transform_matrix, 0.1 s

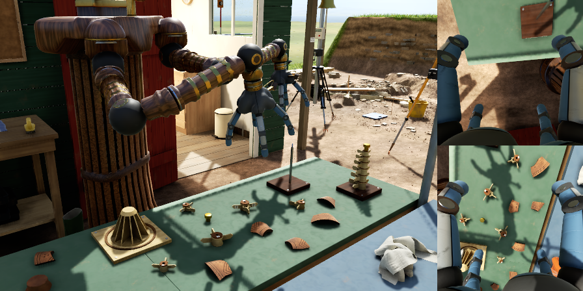R 703 -229 369, 8 23 -97, 44 -88 -17, 195, tips 0 -109 179, 109 0 179, 0 109 179, -109 0 179. L 635 380 340, 17 -3 -98, 15 -99 6, 195, tips 0 109 179, 110 0 179, 0 -110 179, -110 0 179. Base. Camera 1078 -1436 769, -38 87 -33, 92 40 0
right matrix: 0.893 0.443 0.077 0.703 0.417 -0.880 0.225 -0.229 0.168 -0.169 -0.971 0.369; gripper: 0.195; thumb: 0.000 -0.109 0.179; index: 0.109 0.000 0.179; middle: 0.000 0.109 0.179; ring: -0.109 0.000 0.179
left matrix: 0.973 0.151 0.173 0.635 0.159 -0.987 -0.032 0.380 0.166 0.058 -0.984 0.340; gripper: 0.195; thumb: 0.000 0.109 0.179; index: 0.110 0.000 0.179; middle: 0.000 -0.110 0.179; ring: -0.110 0.000 0.179
base: 0.000 0.000 0.000

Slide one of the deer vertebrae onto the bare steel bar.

right matrix: 0.893 0.444 0.078 0.702 0.418 -0.880 0.224 -0.228 0.168 -0.168 -0.971 0.370; gripper: 0.190; thumb: 0.000 -0.107 0.179; index: 0.107 0.000 0.179; middle: 0.000 0.107 0.179; ring: -0.107 0.000 0.179
left matrix: 0.969 0.087 0.230 0.633 0.101 -0.994 -0.047 0.352 0.224 0.069 -0.972 0.331; gripper: 0.190; thumb: 0.000 0.107 0.179; index: 0.108 0.000 0.179; middle: 0.000 -0.108 0.179; ring: -0.108 0.000 0.179
